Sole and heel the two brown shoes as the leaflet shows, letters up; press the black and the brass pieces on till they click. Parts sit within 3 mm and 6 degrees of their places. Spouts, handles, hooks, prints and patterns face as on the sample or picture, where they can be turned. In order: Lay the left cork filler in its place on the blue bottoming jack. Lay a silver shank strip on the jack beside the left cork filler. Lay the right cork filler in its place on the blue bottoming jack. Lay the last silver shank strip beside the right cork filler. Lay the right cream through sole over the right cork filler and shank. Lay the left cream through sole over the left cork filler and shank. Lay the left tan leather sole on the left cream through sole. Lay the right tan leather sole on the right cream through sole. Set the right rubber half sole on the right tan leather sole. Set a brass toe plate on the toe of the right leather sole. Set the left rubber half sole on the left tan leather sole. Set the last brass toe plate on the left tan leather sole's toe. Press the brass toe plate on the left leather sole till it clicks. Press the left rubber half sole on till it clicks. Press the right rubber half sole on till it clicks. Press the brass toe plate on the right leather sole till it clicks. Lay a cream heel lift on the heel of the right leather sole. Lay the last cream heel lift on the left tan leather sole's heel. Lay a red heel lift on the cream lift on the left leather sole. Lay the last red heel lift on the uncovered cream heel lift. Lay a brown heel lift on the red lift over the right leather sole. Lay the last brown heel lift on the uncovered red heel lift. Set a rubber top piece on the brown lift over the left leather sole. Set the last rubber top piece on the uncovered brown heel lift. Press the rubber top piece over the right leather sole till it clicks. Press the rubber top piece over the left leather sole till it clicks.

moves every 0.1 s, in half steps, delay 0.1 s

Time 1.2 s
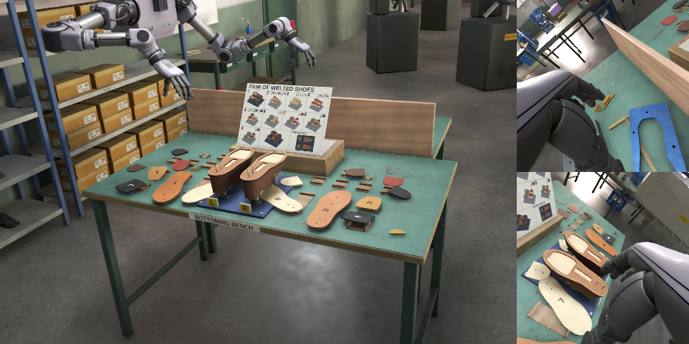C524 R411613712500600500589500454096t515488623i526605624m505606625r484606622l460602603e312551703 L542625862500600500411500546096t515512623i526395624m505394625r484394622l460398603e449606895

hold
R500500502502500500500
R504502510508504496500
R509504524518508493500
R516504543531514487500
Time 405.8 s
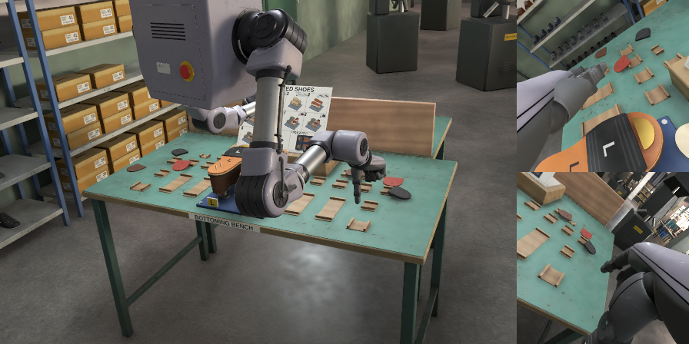C524 R563653563511599511552485584071t516488623i526605625m505544574r489540566l473538559e491610477 L468660713500600502594501467030t558398575i530358598m505348604r480357600l456380587e450615633

Lt485535512i492577524m500601487r508591501l513560514
Lt472545504i493572508m500582458r508592462l516579483
Lt471539497m500538456r504553445l512562460
Lt480523494m500508478
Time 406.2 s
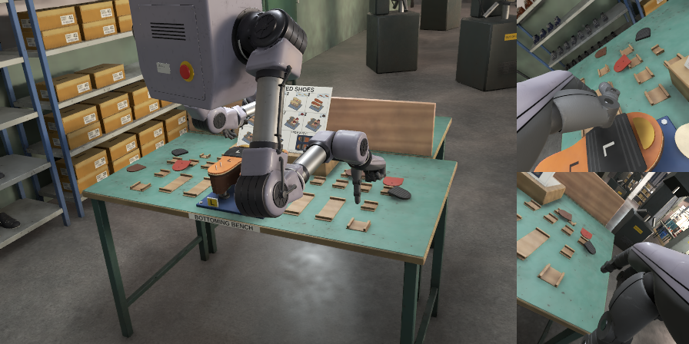C524 R563653563511599511552485584071t516488623i526605625m505544574r489540566l473538559e491610477 L468660713500600503594501467000t543429588i522432629m505449600r488446604l468437600e450615633

Lt490510495i500505498m500502493
Li500498501m500500495r500500496l500500495
L500500500500502500500t493503496i501493502
L500500502500510502500t494503496r500500499
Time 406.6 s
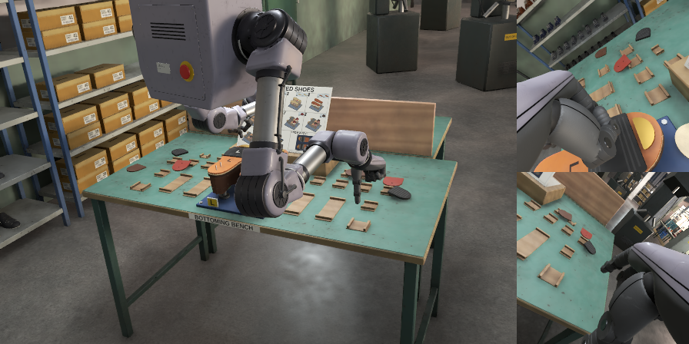C524 R563653563511599511552485584071t516488623i526605625m505544574r489540566l473538559e491610477 L468660713500600503594501467000t530453586i520461621m505457576r489460566l473462560e450615633

L502500504500518502500
L504502504502530504500t494503496i501490504
L504504506504540506500t494503496i501489504
L504504508504550506500t494504497
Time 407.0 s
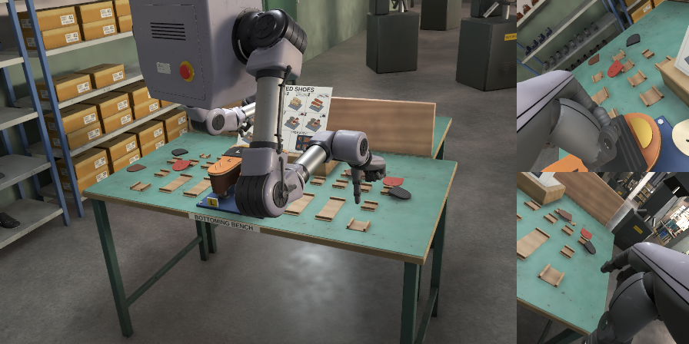C524 R563653563511599511552485584071t516488623i526605625m505544574r489540566l473538559e491610477 L468660714498600503587504451000t530455585i520462621m505456575r489460566l473462560e447617629

L504504510506556506500
L504504510508558506500t498500497i500496501
L504506510508560504500i500497501
L504506510508560504500
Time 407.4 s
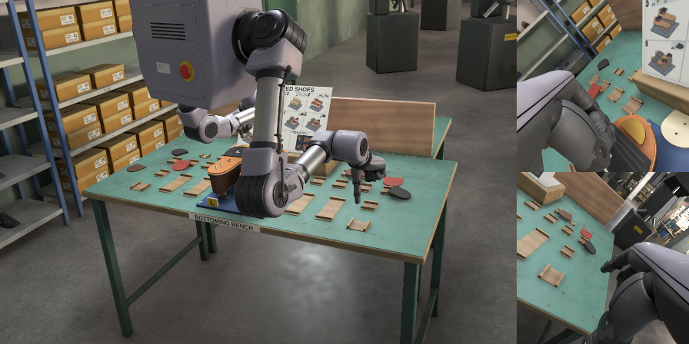C524 R563653563511599511552485584071t516488623i526605625m505544574r489540566l473538559e491610477 L469661716495600508564509424000t525459582i520455624m505456575r489460566l473462560e442620624

L504504510508560504500t499499499
L504504510508558502500i500498501
L502504510508560500500t499499499
L502506510508560500500t498499499i500498501
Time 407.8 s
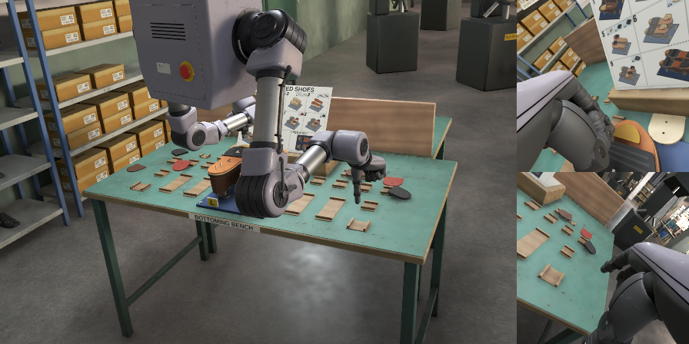C524 R563653563511599511552485584071t516488623i526605625m505544574r489540566l473538559e492610477 L470662718497599515524516404000t524458581i520455624m505456575r489460566l473462560e432623619

L502506510510558500500t498498499
L502506510510558498500
L502508510508554496500t499499500
L500512510506546496500
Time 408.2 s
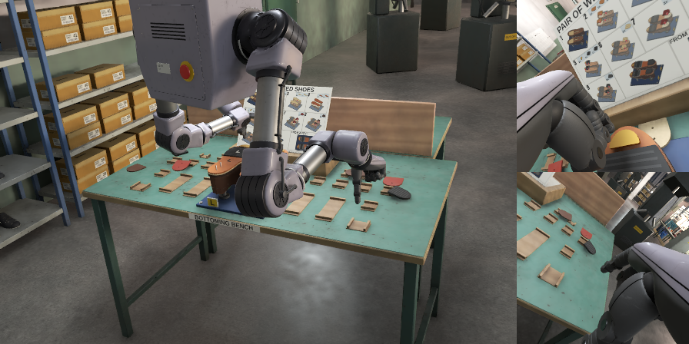C524 R563653563511599511552485584071t516488623i526605625m505544574r489540566l473538559e492610477 L471663720504598522481522404000t522456580i520453624m505456575r489460566l473462560e419624619

L500516506504536498500
L500510504502520498500
L500504502
L500502500
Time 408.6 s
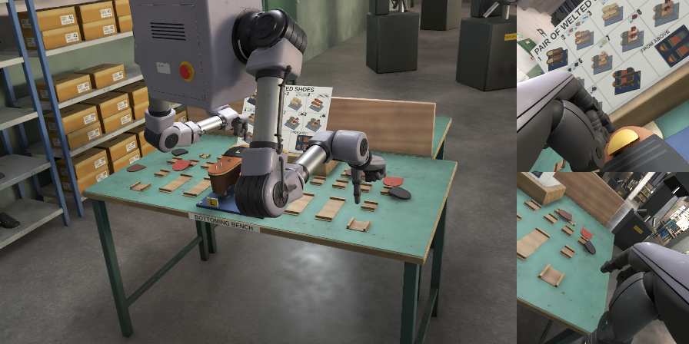C524 R563653563511599511552485584071t516488623i526605625m505544574r489540566l473538559e492610477 L471665722511597523457526414000t521456580i520453624m505456575r489460566l473462560e412622621

hold
hold
hold
L500512500
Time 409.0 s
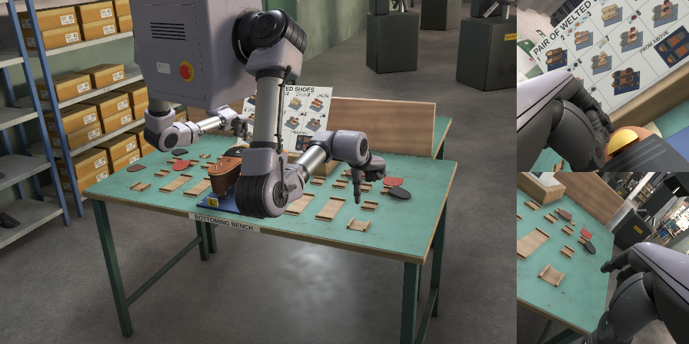C524 R563653563511599511552485584071t516488623i526605625m505544574r489540566l473538559e491610477 L471665722512597523457526414000t521456580i520453624m505456575r489460566l473462560e411622621

L500522500
L500524500
L500520500
L500514500
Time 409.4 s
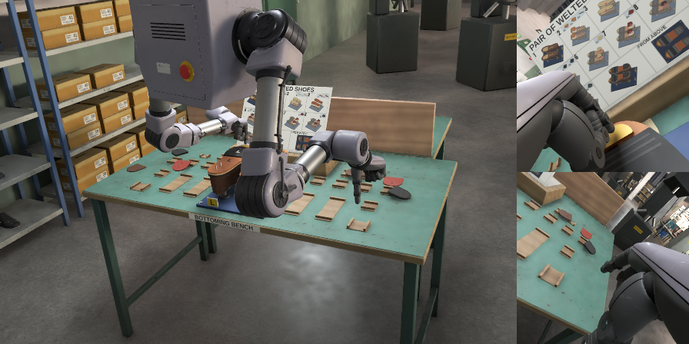C524 R563653563511599511552485584071t516488623i526605625m505544574r489540566l473538559e491610477 L471669722512597523457526414000t521456580i520453624m505456575r489460566l473462560e412622621

L500512500
L500512500
L500514498
L498518498
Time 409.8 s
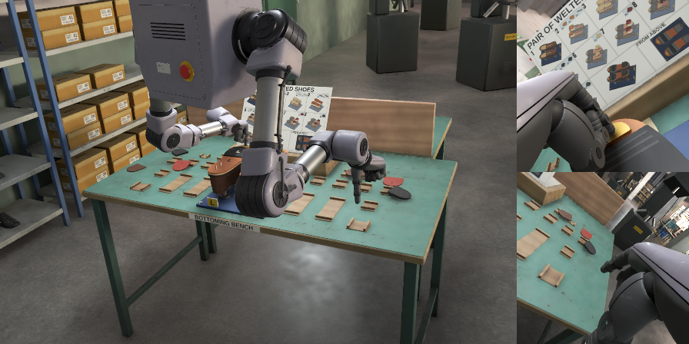C524 R563653563511599511552485584071t516488623i526605625m505544574r489540566l473538559e491610477 L471671722512596524457527414000t521456580i520455624m505456575r489460566l473462560e413622621

L498524498
L496528496
L496532494
L494538492
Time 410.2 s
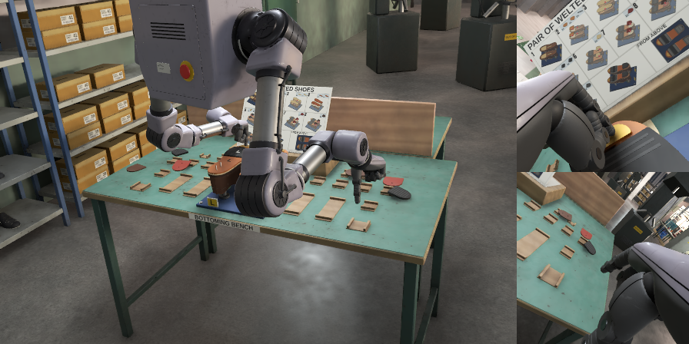C524 R563653563511599511552485584071t516488623i526605625m505544574r489540566l473538559e491610477 L472671723513596524457528414000t521456580i520458623m505456575r489460566l473462560e413622621

L494542490
L492548490
L493552488i501492503
hold
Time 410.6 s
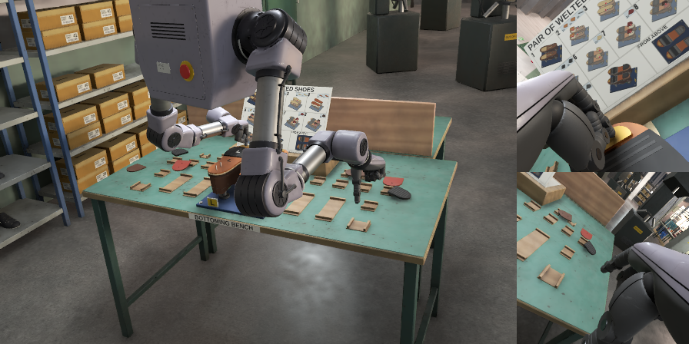C524 R563653563511599512552485584071t516488623i526605625m505544574r489540566l473538559e491610477 L472671724514596525457529415000t521457581i520461621m505456575r489460566l473462560e414622621

Li501489505
Li501488505
Li501487505
Li501485506
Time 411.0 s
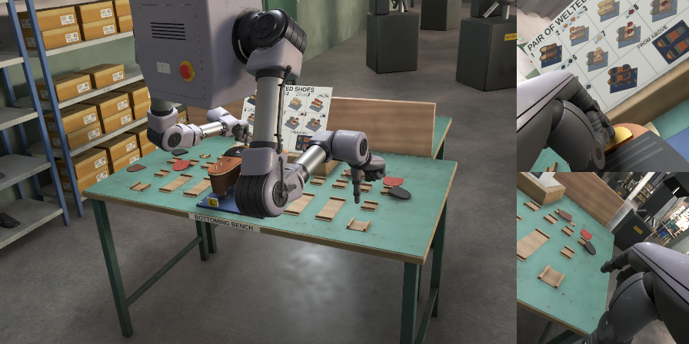C524 R563653564511599512552485584071t516488623i526605625m505544574r489540566l473538559e491610477 L472671724514596525457529415000t521457581i520461621m505456575r489460566l473462560e414622621

L491544484
L491534484i501484506
L491516486i501483506
L492496490i502482506
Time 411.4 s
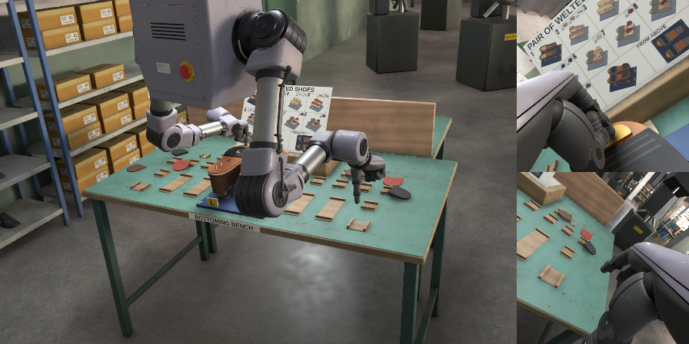C524 R563653563511599511552485584071t516488623i526605625m505544574r489540566l473538559e491610477 L471671722513596523457527414000t521456581i520455624m505456575r489460566l473462560e413623621

L494476498i501483504
L494456508i501493502
L490454508i499507498
L490464504i499509498
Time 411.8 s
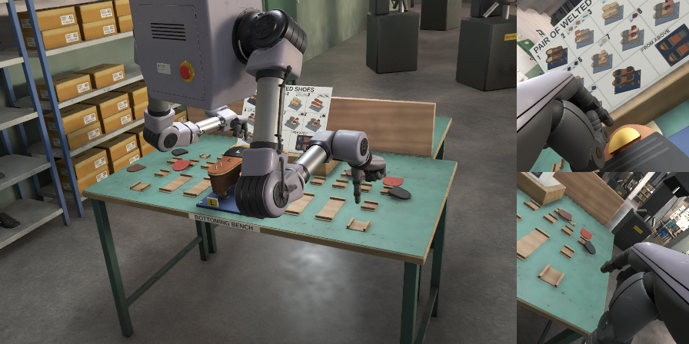C524 R563652563511599511552485584071t516488623i526605625m505544574r489540566l473538559e492610477 L470665723512597523457526414000t521456580i521442628m505456575r489460566l473462560e411622622

L494476502
Li500505498
hold
hold
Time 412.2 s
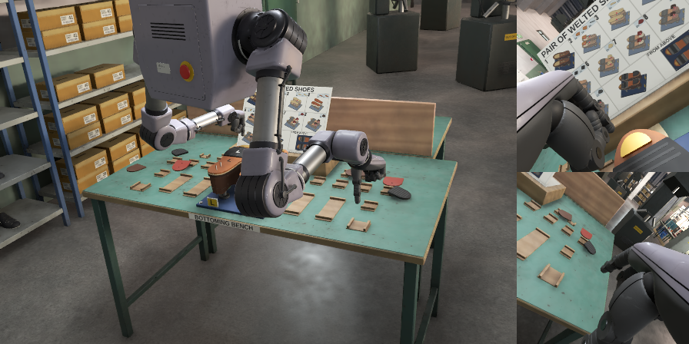C524 R563653563511599511552485584071t516488623i526605625m505544574r489540566l473538559e492610477 L469661723512597523457526414000t521456580i520454624m505456575r489460566l473462560e408621623

L500502498
L497504486
L493508470
L488514451
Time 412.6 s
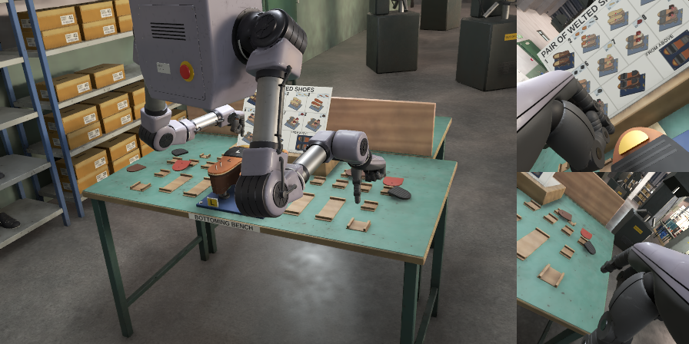C524 R563653563511599511552485584071t516488623i526605625m505544574r489540566l473538559e492610477 L468661721512597523457526414000t521456580i520455624m505456575r489460566l473462560e408621622

L485518441
L485518439
L486516447
L493510470
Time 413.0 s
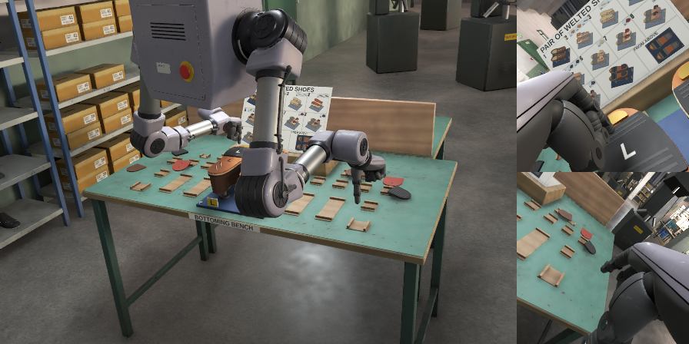C524 R563653563511599511552485584071t516488623i526605625m505544574r489540566l473538559e492610477 L465664709512597523457526414000t521456580i520455624m505456575r489460566l473462560e403622612

hold
hold
hold
L500512500
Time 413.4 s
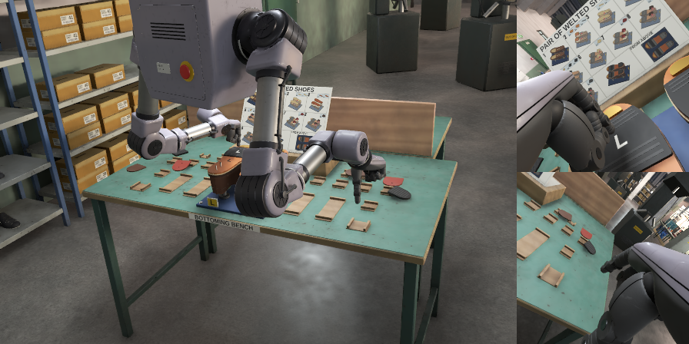C524 R563653563511599511552485584071t516488623i526605625m505544574r489540566l473538559e492610477 L465665707512597523457526414000t521456580i520455624m505456575r489460566l473462560e401623608

L500524500
L500524498
L500520500
L500516500
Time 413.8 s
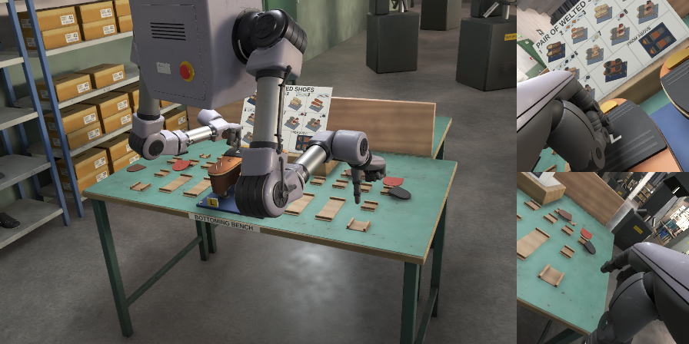C524 R563653563511599511552485584071t516488623i526605625m505544574r489540566l473538559e491610477 L465669706512597523457526414000t521456580i520455624m505456575r489460566l473462560e402623608

L500512500
L500510500
L498514500i500498501
L498516498
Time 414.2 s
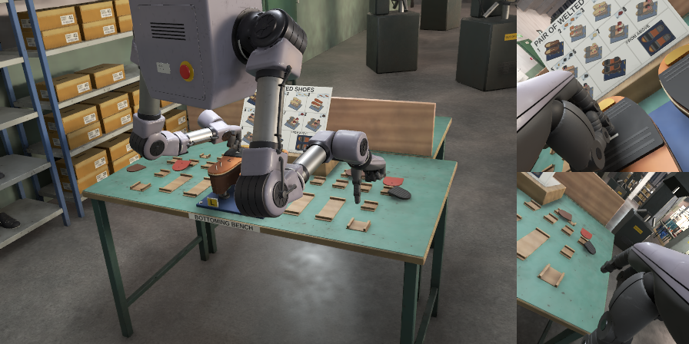C524 R563653563511599511552485584071t516488623i526605625m505544574r489540566l473538559e491610477 L465671707512596523457526414000t521456580i520456623m505456575r489460566l473462560e403623608

L498520498
L496526496
L496530494i500495502
L494534494
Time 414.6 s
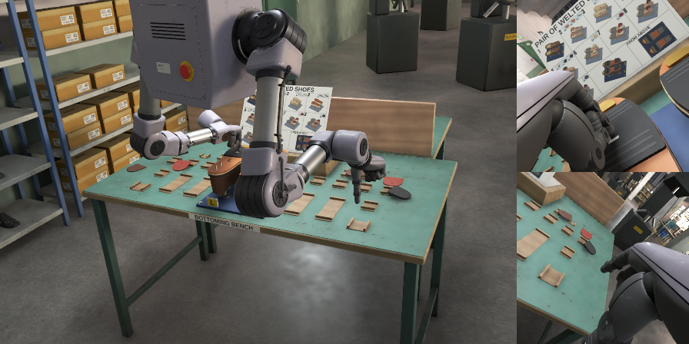C524 R563653563511599511552485584071t516488623i526605625m505544574r489540566l473538559e491610477 L465671708513596524457528414000t521456580i520458622m505456575r489460566l473462560e403623608

L494540492i501493503
L494544492i501492503
L492548490
Li501490504
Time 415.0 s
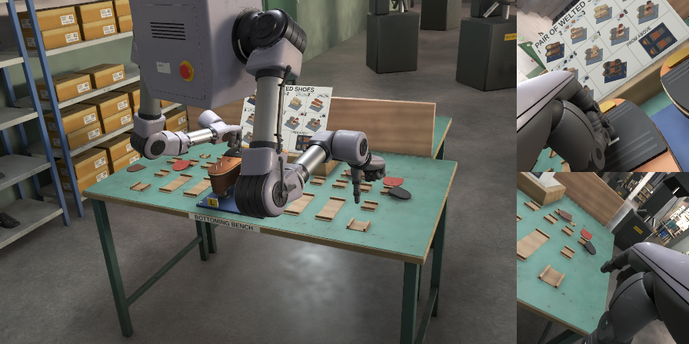C524 R562653563511599512552485584071t516488623i526605625m505544574r489540566l473538559e491610477 L466671708514596525457528414000t521457581i520461621m505456575r489460566l473462560e404623608

L493548488i501488505
Li501487505
Li501486505
Li501485506
L493542488i501484506
L493530488i501483506
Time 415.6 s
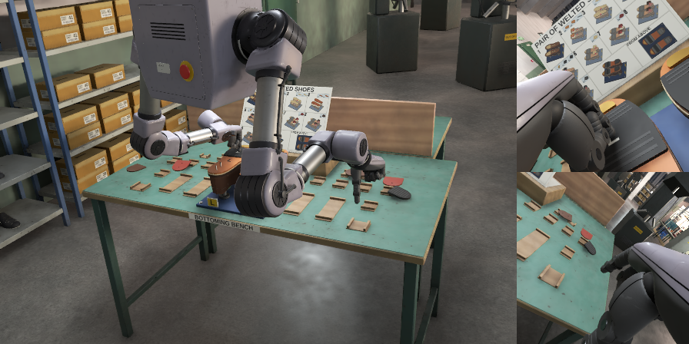C524 R562653563511599512552485584071t516488623i526605625m505544574r489540566l473538559e491610477 L466671708514596524457528414000t521456581i520460621m505456575r489460566l473462560e404623608

L493514488i502479507
L492496494i502479506
L494474500
L494454506i500495501
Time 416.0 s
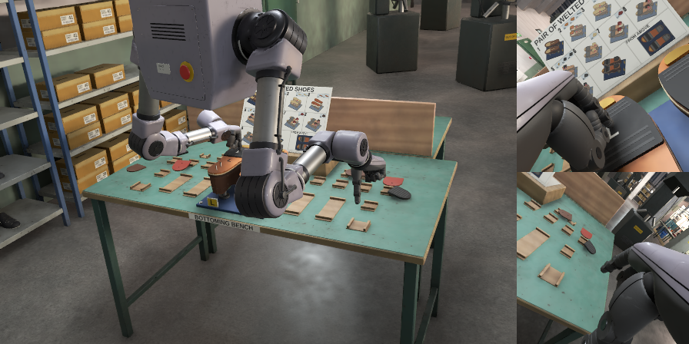C524 R563653563511599511552485584071t516488623i526605625m505544574r489540566l473538559e492610477 L464669707512597523457526414000t521456581i521441628m505456575r489460566l473462560e402623608

L492454506i499507498
L492464506i499509498
L494478504i499509497
L496490502
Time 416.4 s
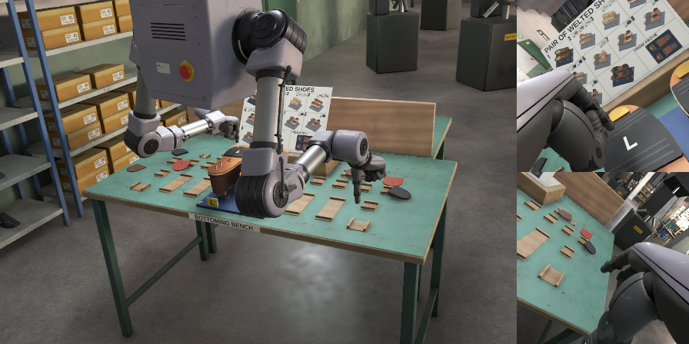C524 R563653563511599511552485584071t516488623i526605625m505544574r489540566l473538559e492610477 L463661708512597523457526414000t521456580i521451625m505456575r489460566l473462560e398621610

hold
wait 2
B500499500
B503491500
B507476501
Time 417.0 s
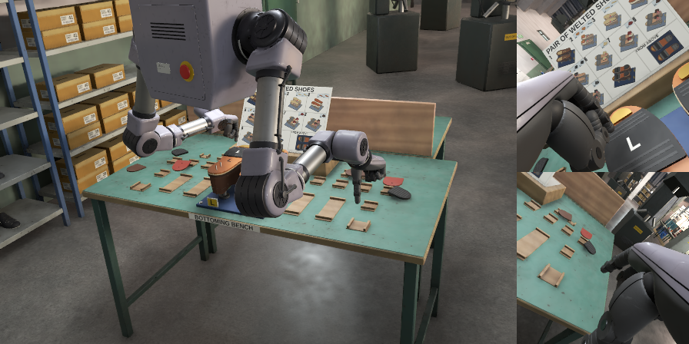C524 R563653563511599511552485584071t516488623i526605625m505544574r489540566l473538559e492610477 L462661708512597523457526414000t521456580i520453624m505456575r489460566l473462560e398621610

B511461502
B513451502
L504502496 B513450502
B512454502
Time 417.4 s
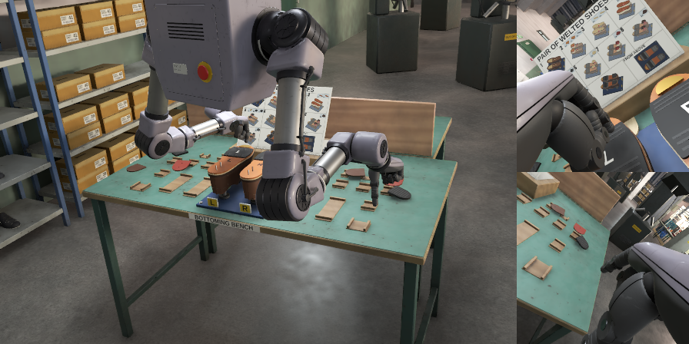C524 R579653555511599511552485584071t516488623i526605625m505544574r489540566l473538559e510610468 L478661700512597523457526413000t521456580i520453624m505456575r489460566l473462560e416621601

B509466502
B505482501
hold
hold
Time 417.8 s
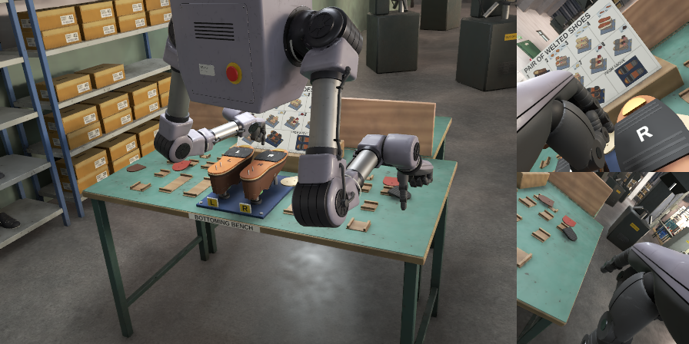C524 R591652549511599511551485585071t516488623i526605625m505544574r489540566l473538559e520610463 L489661693512597523458526413000t521456580i520453624m505456575r489460566l473462560e425621596

hold
hold
hold
hold
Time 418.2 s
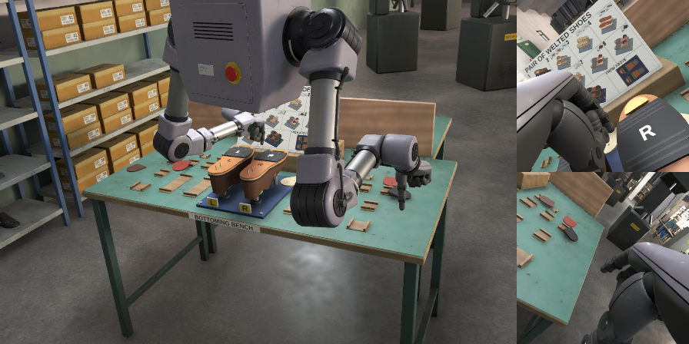C524 R590653550511599511551485585071t516488623i526605625m505544574r489540566l473538559e519610463 L488661694512597523458526413000t521456580i520453624m505456575r489460566l473462560e424621596

L516508493500502500500
L531518485
L539522484500502500500
L535520486500504500500
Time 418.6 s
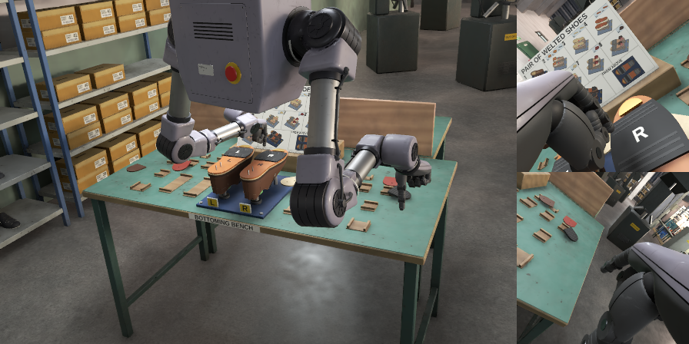C524 R590653550511599511551485585071t516488623i526605625m505544574r489540566l473538559e519610463 L491663692512597523457526414000t521456580i520453624m505456575r489460566l473462560e428623594

L520512491
hold
hold
hold
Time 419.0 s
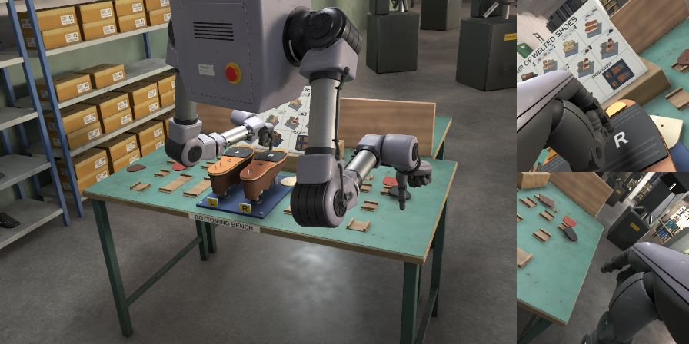C524 R590653550511599511551485585071t516488623i526605625m505544574r489540566l473538559e519610463 L496665690512597523455526414000t521456580i520453624m505456575r489460566l473462560e434624592

hold
hold
L498500500
hold
hold
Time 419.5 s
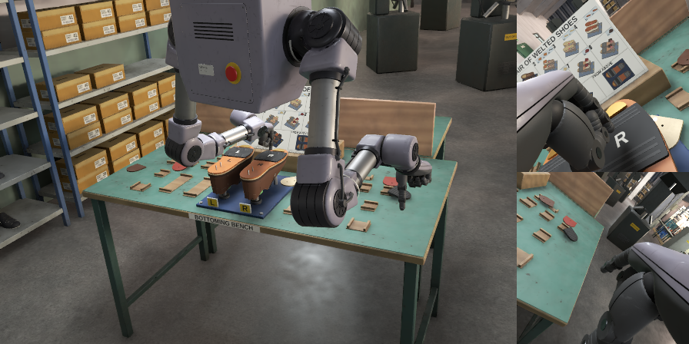C524 R590653550510599511551485585071t516488623i526605625m505544574r489540566l473538559e519610463 L496665690512597523455526414000t521456580i520453624m505456575r489460566l473462560e433624592

hold
L500512500
L500524500
L500526498
L500520500
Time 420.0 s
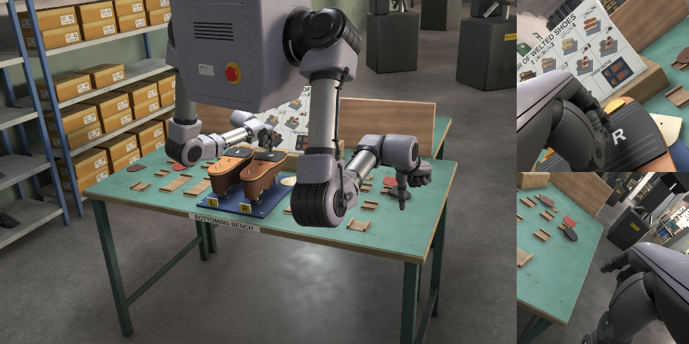C524 R590653550511599511551485585071t516488623i526605625m505544574r489540566l473538559e519610463 L496668690512597523455526414000t521456580i520453624m505456575r489460566l473462560e434624591

L500514500
L500510500
L500512500i500497502
L498516500
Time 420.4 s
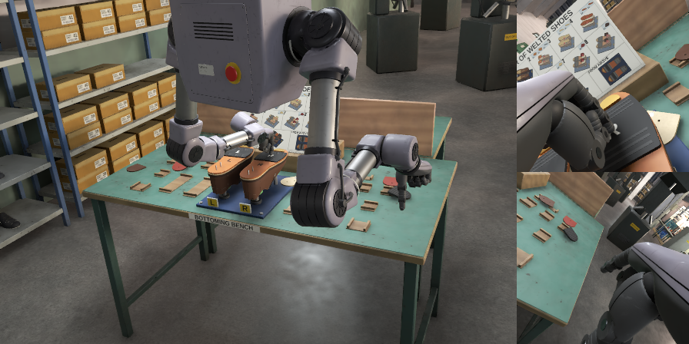C524 R590653550511599511551485585071t516488623i526605625m505544574r489540566l473538559e519610463 L496671690512597523455526414000t521456580i520453624m505456575r489460566l473462560e434624591

L498518498i500498501
L496522496i500498501
L496526496
L496532494i500496501
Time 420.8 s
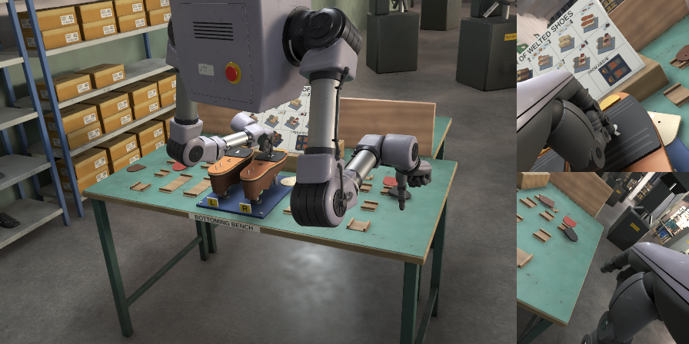C524 R590653550510599511551485584071t516488623i526605625m505544574r489540566l473538559e519610463 L497671691513596524455527415000t521456580i520456623m505456575r489460566l473462560e435624591

L494536494
L492540492
L493544488
L491548486
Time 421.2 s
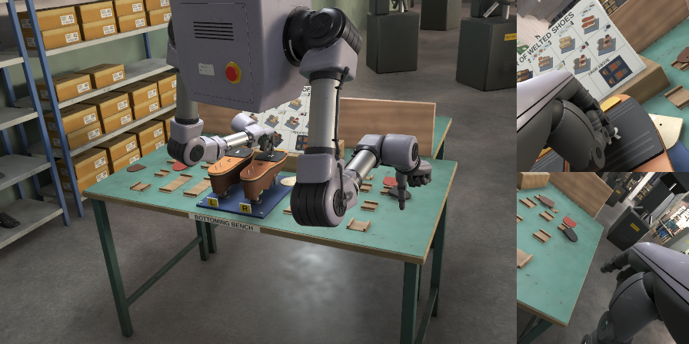C524 R590653551511599512551485584071t516488623i526605625m505544574r489540566l473538559e519610463 L497671692514596525455528415000t521456580i520459621m505456575r489460566l473462560e435624592

L491550486496498506500
Li501490505
hold
Li501488505
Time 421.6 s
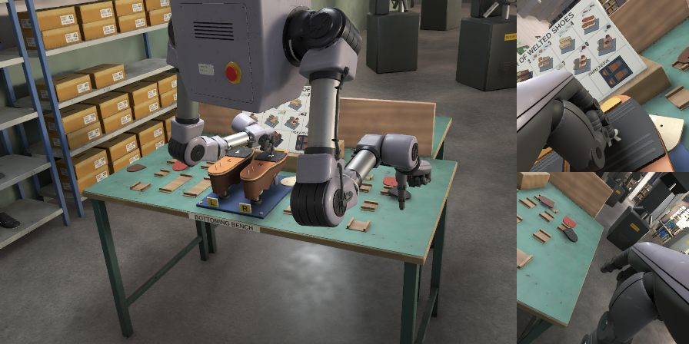C524 R590653551511599512551485584071t516488623i526605625m505544574r489540566l473538559e519610463 L498671693514596525456529415000t521456580i520461620m505456575r489460566l473462560e436624592

Li501487505
L489542483i501485505
L491530486i501484505
L492514492i501484505
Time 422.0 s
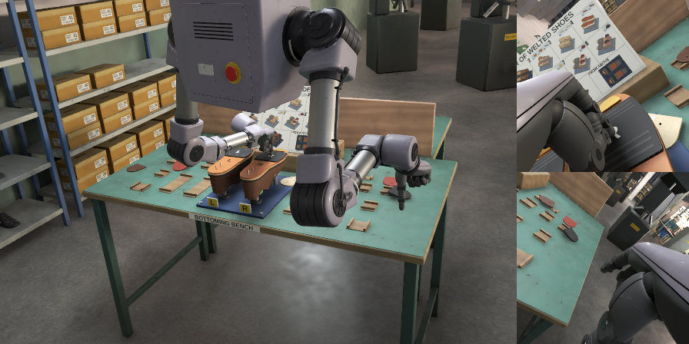C524 R589653550510599512551485584071t516488623i526605625m505544574r489540566l473538559e519610463 L497671691514596524455528415000t521458581i520458622m505456575r489460566l473462560e435624591

L494494496
L494474500
L492454506i500495501
L490454506i500504499
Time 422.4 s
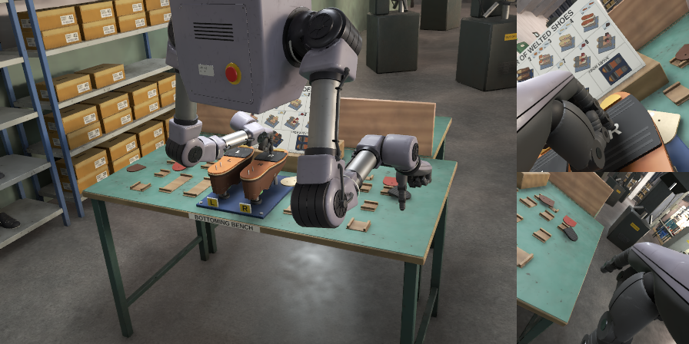C524 R590653550510599511551485584071t516488623i526605625m505544574r489540566l473538559e519610463 L495668691512597523456526414000t521456580i521447626m505456575r489460566l473462560e433624592

L492464504i500505498
L494478502i500504499
hold
L500500500i500501500
